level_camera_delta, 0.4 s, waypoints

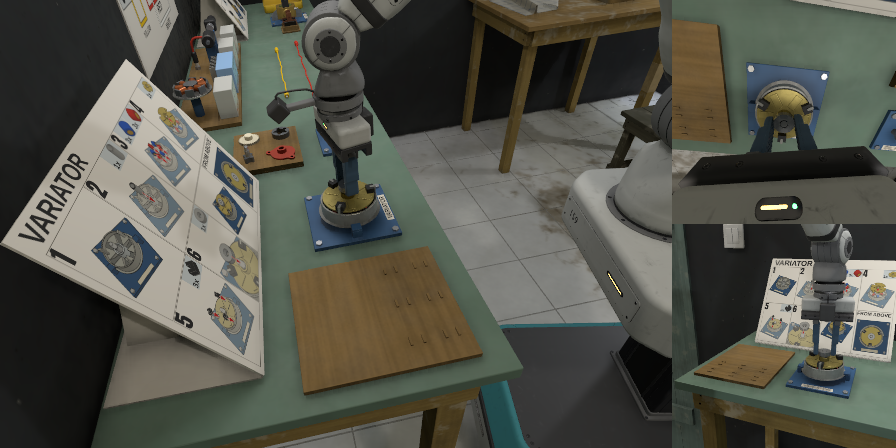R -16 384 543, 1 100 0, -36 1 93, 28. Camera 451, -6 66 75, 100 9 0

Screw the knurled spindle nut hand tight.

R500500500500522500472
